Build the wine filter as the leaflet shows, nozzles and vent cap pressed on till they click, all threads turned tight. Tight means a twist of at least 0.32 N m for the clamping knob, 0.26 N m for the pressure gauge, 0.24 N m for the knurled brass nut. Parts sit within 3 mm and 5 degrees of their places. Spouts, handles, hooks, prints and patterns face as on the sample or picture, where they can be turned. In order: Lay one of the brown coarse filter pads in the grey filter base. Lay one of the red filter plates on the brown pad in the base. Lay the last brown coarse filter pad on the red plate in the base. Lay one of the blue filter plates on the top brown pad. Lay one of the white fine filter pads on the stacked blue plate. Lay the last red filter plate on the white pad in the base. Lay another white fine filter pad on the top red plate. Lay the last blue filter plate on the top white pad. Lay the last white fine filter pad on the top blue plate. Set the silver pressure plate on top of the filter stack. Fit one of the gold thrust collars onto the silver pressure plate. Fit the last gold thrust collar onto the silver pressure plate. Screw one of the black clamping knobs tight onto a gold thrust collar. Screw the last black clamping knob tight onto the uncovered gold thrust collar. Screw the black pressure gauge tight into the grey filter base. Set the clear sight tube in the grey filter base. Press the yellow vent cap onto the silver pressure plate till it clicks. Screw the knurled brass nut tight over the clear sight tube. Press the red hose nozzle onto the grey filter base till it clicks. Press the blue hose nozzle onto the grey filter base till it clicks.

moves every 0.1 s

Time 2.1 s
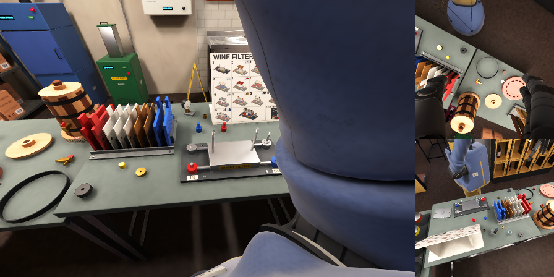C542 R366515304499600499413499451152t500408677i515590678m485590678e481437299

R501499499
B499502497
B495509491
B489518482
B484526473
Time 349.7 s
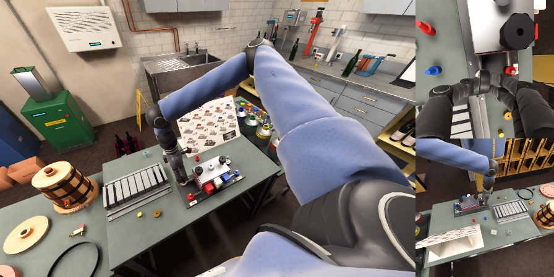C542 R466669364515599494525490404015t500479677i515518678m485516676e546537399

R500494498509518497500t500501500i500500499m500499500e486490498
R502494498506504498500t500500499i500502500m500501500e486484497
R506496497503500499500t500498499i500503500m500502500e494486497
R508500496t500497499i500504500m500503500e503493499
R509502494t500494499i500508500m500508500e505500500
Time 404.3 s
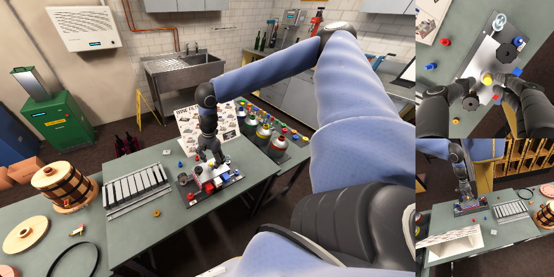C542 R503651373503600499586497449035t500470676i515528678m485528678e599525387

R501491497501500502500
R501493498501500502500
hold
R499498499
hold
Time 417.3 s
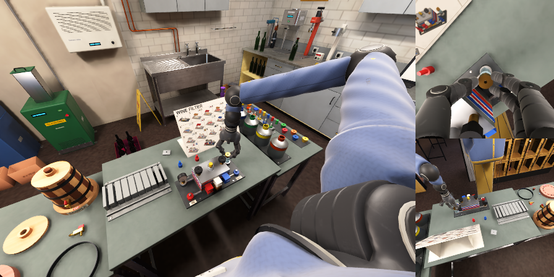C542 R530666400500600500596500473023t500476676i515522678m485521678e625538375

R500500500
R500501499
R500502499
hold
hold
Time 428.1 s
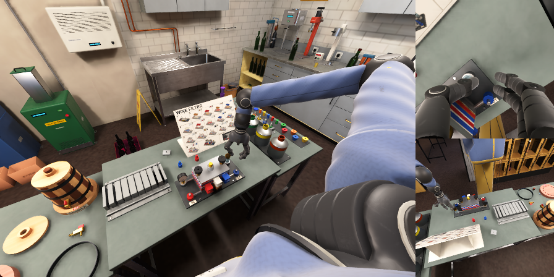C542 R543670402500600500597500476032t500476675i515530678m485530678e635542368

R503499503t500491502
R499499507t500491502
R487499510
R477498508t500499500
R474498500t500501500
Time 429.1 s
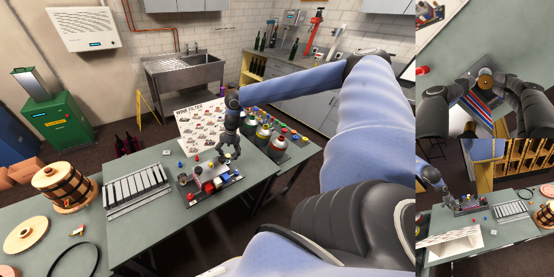C542 R530670401501600500598499479033t500472676i515526677m485527677e624540376

R499499499500471500500t500509497i500493498m500493498
R499499499500465500500t500503501i500497501m500497501
R499498499500479500500
R500498498t500496502i500501501m500498501
R500498498500499500500t500503499i500497499m500497499
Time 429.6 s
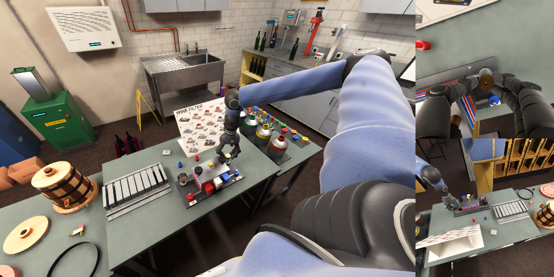C542 R530670400500600500599499516028t500474677i515524678m485524678e624540376

Rt500515494i500488496m500489496
Rt500525489i500481493m500482493
Rt500523490i500481493m500483493
R500498499500508500500t500521491m500484494
R500498499500526500500t500520492i500483494m500485495
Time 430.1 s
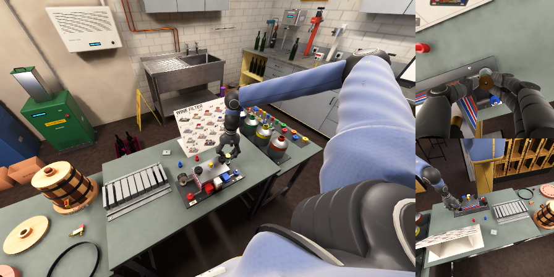C542 R530671400501600500600499506020t500478675i515521677m485520677e624540376

R500498499500540500500
R500498499500545500500t500519492i500484494m500486495
R500498499500545500500t500519493m500487496e504504498
R499498499501545500500t500518493i500485495m500488496
R499498498501546500500i500486495
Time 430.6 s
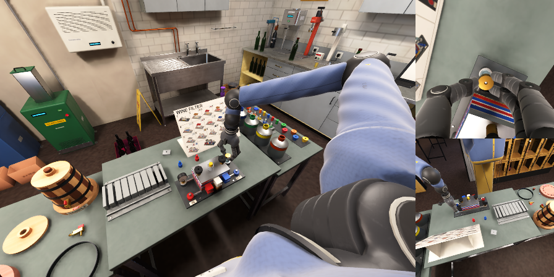C542 R530670401500600500569500428020t500478675i515521677m485520677e625542375

R500498498500546500500t500517493e502503499
R500498498500545500500t500517494m500489497
R499498498500541500500t500512496i500491497m500493498
R499498498500524500500t500503499i500497499m500498499
R499498497500502500500t500499500i500501500m500501500
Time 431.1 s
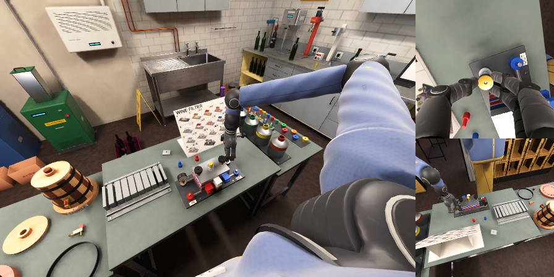C542 R530670401500600500512500401022t500476676i515521677m485520677e626544375

R499498497500478500500t500498500i500502500m500502500e500497500
R499499498500460500500t500498500i500504500m500504500
R499499498500453500500t500499499m500503500e499498500
R499499498500452500500
R499498499500453500500m500502500e500497500
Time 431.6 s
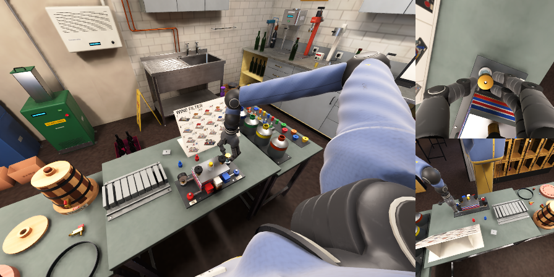C542 R530670401500600500578500438029t500473675i515525677m485524677e625542375

R500498499500453500500t500499500i500502500m500503500
R500498498501453500500t500499501i500500501m500500501e501497499
R500499498500453500500t500503500i500496500m500496500
R500498498500460500500t500502501i500496500m500497500
R500498499500479500500t500503501i500496500m500497500
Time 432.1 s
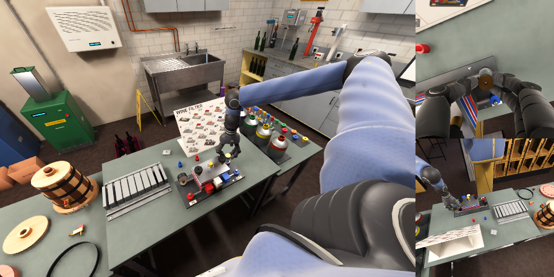C542 R530670400500600500599500514026t500475676i515523678m485523678e625541375

R500498499500501500500t500501500i500499500m500499500
R499499499500524500500t500512496i500490497m500491497e500500500
R499499499500540500500t500517493i500487495m500486495
R499498499500546500500
R500498498500546500500t500514495i500488496m500488497e504505498
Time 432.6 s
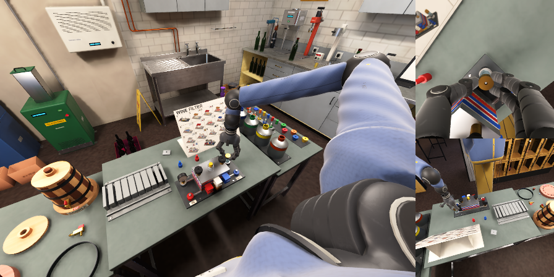C542 R530670401500600500590500456021t500477676i515521677m485520677e625542375

R500498498500546500500t500515495i500487496
R499498498500546500500t500517494i500486496m500488496
R499498498500545500500i500487496e500502500
R499498498500545500500t500515494i500488496m500489496
R499499498500541500500t500510497i500493498m500493498
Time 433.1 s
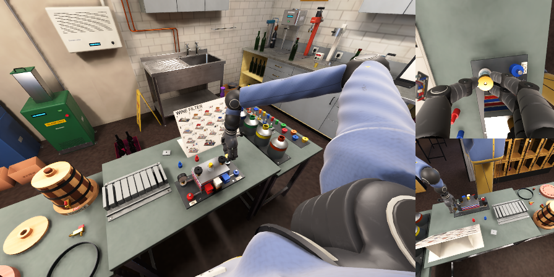C542 R530671401500600500525500403021t500477676i515519677m485520677e626544375

R499498498500484500500t500503499i500499499m500498499e502501499
Rt500499500i500502500m500501500
R499498499t500498500i500502500m500502500
R499498499t500498500i500503500m500504500
Rt500497500
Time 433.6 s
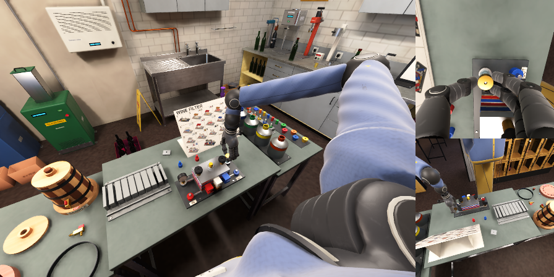C542 R530670401500600500545500411028t500473676i515524678m485523677e626543375

Ri500502500m500503500
Rt500505500i500496500m500497501
R499498498500501500500t500505500
R499498498501504500500
R499498499501510500500t500504499i500497499m500498499
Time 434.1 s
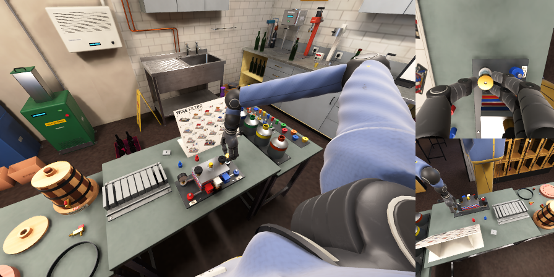C542 R530670401500600500541500409025t500475677i515522678m485521678e626543375

R499498499500514500500t500516494i500488496m500489496
R499498499500516500500t500526488i500480492m500481492
R499498498500516500500t500528487i500478491m500479492
R499497498500516500500t500528487i500477491e502500499
R499497498500516500500m500479492
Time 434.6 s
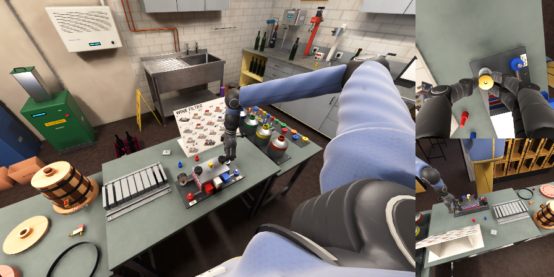C542 R530670401500600500512500401019t500478676i515521677m485518677e626544375

R500497498500516500500i500478491m500481492
R500497498500514500500t500526488i500479492m500482493
hold
Rm500484493
R500498498500500500500t500525489
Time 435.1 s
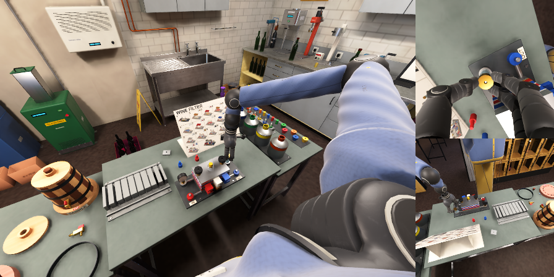C542 R530670401500600500498500400019t500478676i515521677m485518677e626544375

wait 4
Rt500520492i500484494m500488495
Rt500507498i500495499m500496499
R499498498501499500500t500499500i500501500m500501500
R499498498501497500500t500498500i500502500m500502500
R500498498500495500500t500497500i500503500m500503500
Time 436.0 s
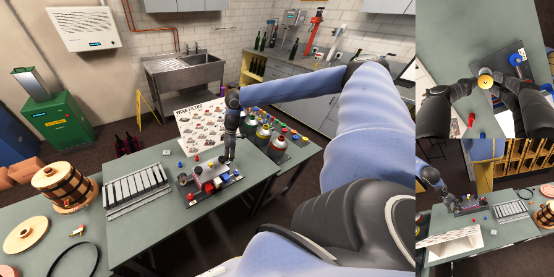C542 R530670401500600500502500400024t500475676i515523678m485520677e626545375

R500498498500491500500t500501500i500499500m500500499
R500499499500477500500t500499500i500502500m500502500
R499499499500463500500t500499499e500499500
R499498498500456500500m500502500
R499498498501458500500e499497500
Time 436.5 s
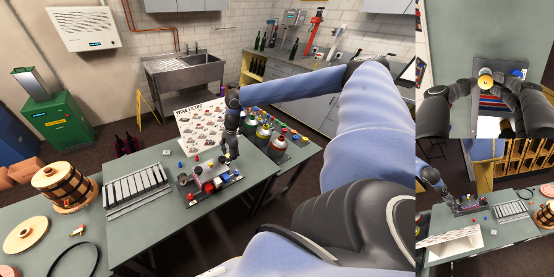C542 R530670401500600500558500418028t500473676i515525678m485522677e626544375

R500498498501475500500t500501500
R499498499500492500500t500500501m500503501
Ri500501500m500503501
Rt500502501i500496500m500498501
Rt500499500i500499500m500501500
R500498498t500508497i500494498m500494498
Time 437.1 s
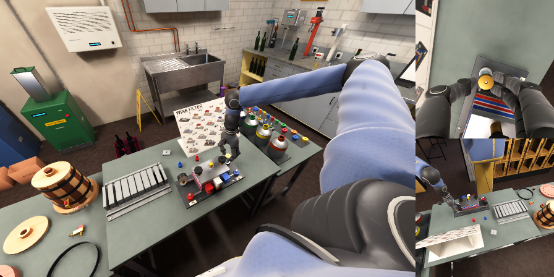C542 R530670401500600500569500427027t500474677i515524678m485523678e626543375

Rt500517494i500487496m500487496
Rt500525490i500480493m500480493
Rt500526488i500479492m500481493
Rt500524490i500480493m500483494
Rt500528487i500477491m500480492
R499498498500501500500
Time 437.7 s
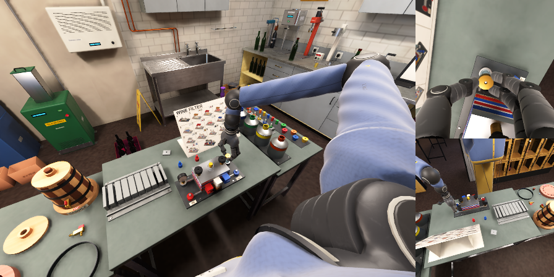C542 R530670401500600500568500427020t500478675i515521677m485519677e626543375

R499498498500506500500
R500498498501511500500
R500498498501513500500
R500498499500514500500
R500498499500514500500
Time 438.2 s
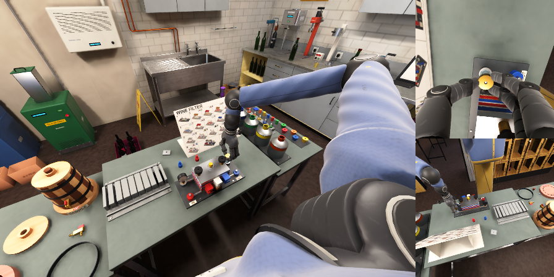C542 R530670401500600500551500414019t500478675i515521677m485519677e626544375

R499498498500514500500
R500498498500514500500
R500498498500514500500
R500498498500509500500
hold
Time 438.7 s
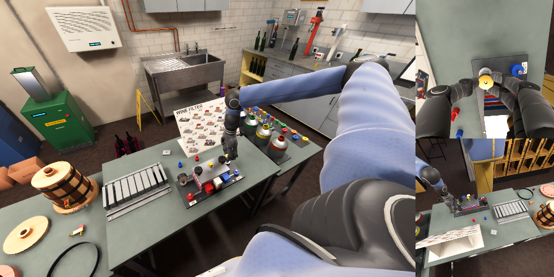C542 R530670401500600500534500406019t500478675i515521677m485518677e626545375

hold
Rt500515494i500489496m500490496
R500498498500500500500t500501500i500499500m500499500
Rt500499500i500501500m500501500
R499498498500499500500t500498500i500503500m500503500e500497500
R499498499500498500500t500497500i500503500m500504500
R500497499500497500500t500494500i500507500m500509500
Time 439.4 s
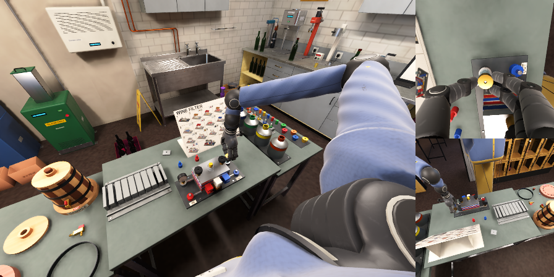C542 R530670401500600500536500407026t500474676i515524677m485521677e626544375

R500496499t500493500i500508500m500509501
R500493499501498500500t500496500i500505500
R499485499501499500500
R498478501500502500500t500499501i500501501
R495479507500507500500t500503500i500498500m500497500
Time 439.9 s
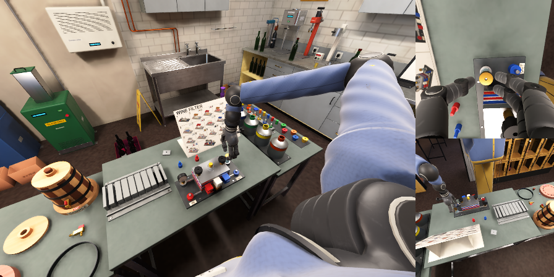C542 R530665401500600500538501407040t500468676i515531678m485530678e627542374

R491484514500511499500t500501500i500499500m500499500
R487488518500514499500t500506498i500495499m500496499
R484492518500517500500t500500501i500499500m500501500
R481495515500518500500t500499501e481495511
R478496512500518500500m500502501
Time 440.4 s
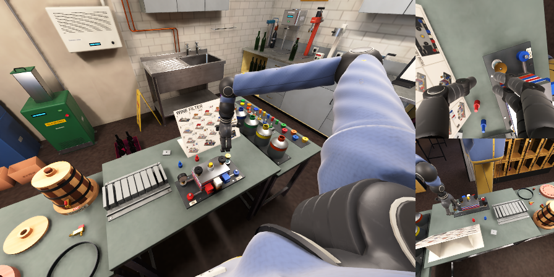C542 R522659411500600500510500401036t500470677i515528678m485528677e619539379

R475499508501518500500t500499500
R473503504501518500500
R471506501500518500500
R470508498500518500500
R468509497501518501500e474505512
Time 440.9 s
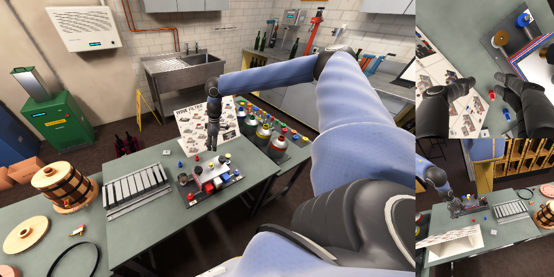C542 R507662414501600500475500403037t500469677i515528678m485529678e604540387

R468510496501517501500
R468510495500517500500
R467511494500518500500
R468512494500518500500
R470512495500516501500e475509508
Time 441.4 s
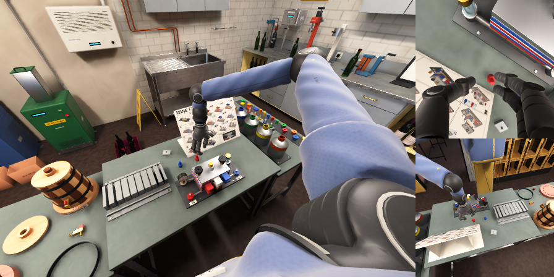C542 R489669412501600500444500417037t500469677i515528678m485529678e587544393

R479514496501511501500
R489514496501506500500
R495508498
hold
R500498499500500501500
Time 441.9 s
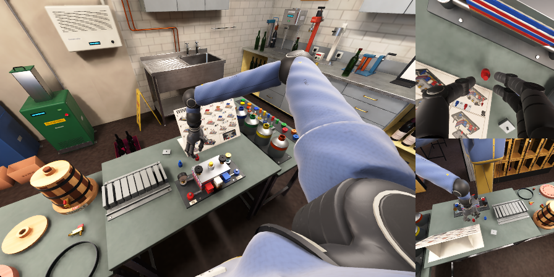C542 R483674411501600500435501424037t500469677i515528678m485529678e581546395

hold
hold
hold
R500506498e497502501
R501514498
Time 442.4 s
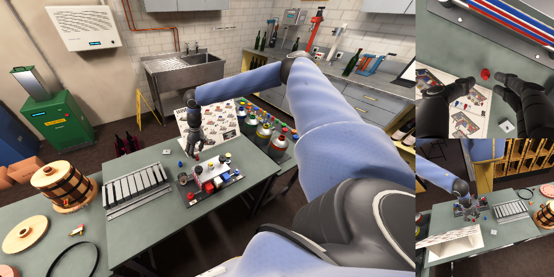C542 R483676411500600500435500424037t500469677i515528678m485529678e581547395

R500517498
R500518497
R500514499
R501511499
R500507498
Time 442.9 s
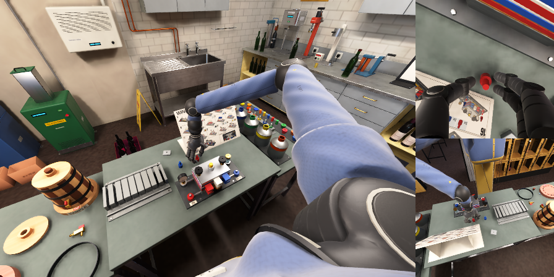C542 R484686411500600500435500424037t500469677i515528678m485529678e579553396

R499503498
R500501499
R500499499
hold
Rt500504500i500497500m500496500
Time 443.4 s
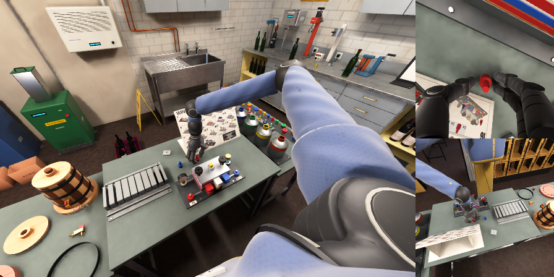C542 R484687411500600500435500424037t500469677i515528678m485529678e579554396

Rt500512500i500489500m500488500
Rt500512500i500489500m500488500
Rt500511500i500489500m500489500
Rt500505498i500497499m500496498
Rt500511495i500492497m500492497
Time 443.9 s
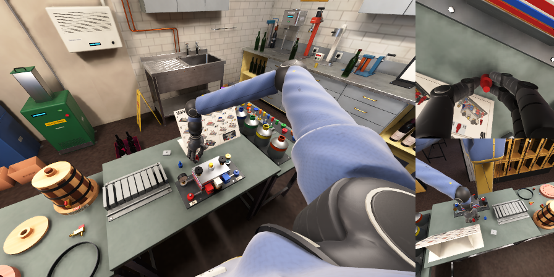C542 R484687411500600500435500424017t500480677i515519678m485519678e579554396

Rt500518491i500487494m500487494
Rt500518492
R500497499t500513495i500489496m500489496
R500491499t500512496i500490497
R499484498
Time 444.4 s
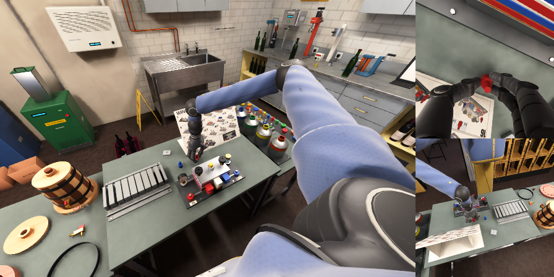C542 R484685411500600500435500424014t500482676i515519678m485518678e580553396

R498480496500501500500
R497479492500503499500e499490500
R492477483500506499500e496488501
R486475473500510500500e494491501
R483473466500513500500e492492501
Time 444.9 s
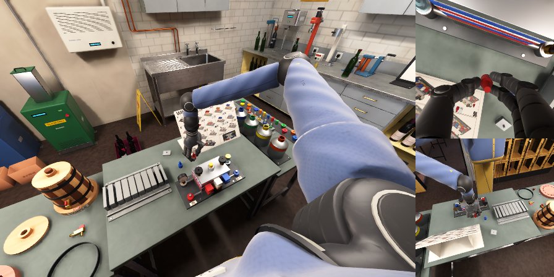C542 R479673402500600501426500433014t500482676i515519678m485518678e579547396

R483472461500514499500t500513495i500489496e489492503
R482469460499515499500t500515494i500487496m500488496e482479502
R481471459499515500500t500517493i500486495m500486495e480473502
R483475458499516500500t500518492e481479501
R484474457500516500500i500486494e476469499
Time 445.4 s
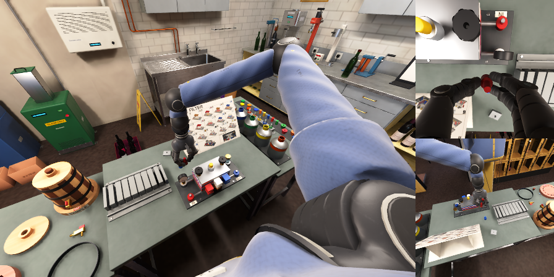C542 R469658380500600501409500458014t500482676i515518678m485518678e569536397

R488481454499517499500e476474499
R491485453499518500500e481489500
R497493454499518500500e488501502
R503501457499517500500e490506502
R511510461499517500500e495512502
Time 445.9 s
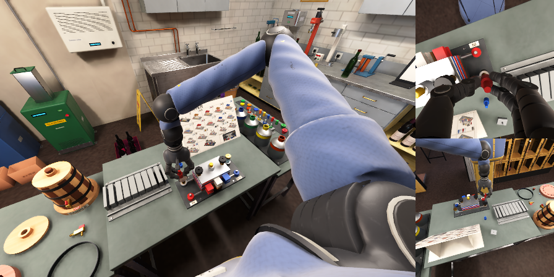C542 R468655356500600501400500490014t500482676i515518678m485518678e558529397

R517518466499518500500e503518503
R521526474499517500500e509524503
R521531481500516500500e511528503
R515528488500511500500e509526502
R508522494500506500500e506521501
